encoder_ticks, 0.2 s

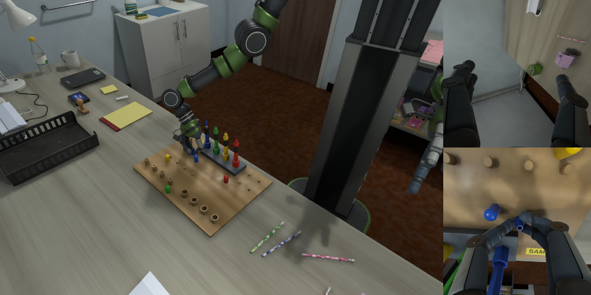R joints 41 26 36 28 -92 40, 438 -468 29, -1 0 -100, 4 -100 -1, 7, tips 0 -12 145, 12 12 147, -12 12 147. L joints 0 -3 132 0 -110 0, 546 221 406, 86 0 -51, -51 0 -86, 126, tips 0 75 145, 12 -74 147, -12 -74 147. Torso joints 777. Base. Camera 1047 142 775, -60 -46 -65, -60 80 -1
2519,2340,2460,2363,1001,2505,7,0,-12,145,12,12,147,-12,12,147,2051,2016,3553,2049,794,2046,126,0,75,145,12,-74,147,-12,-74,147,777,0,0,2048

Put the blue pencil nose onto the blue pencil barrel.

2518,2317,2526,2365,964,2525,0,0,-5,143,12,7,145,-12,6,145,2051,2016,3554,2049,794,2046,126,0,75,145,12,-74,147,-12,-74,147,777,0,0,2048
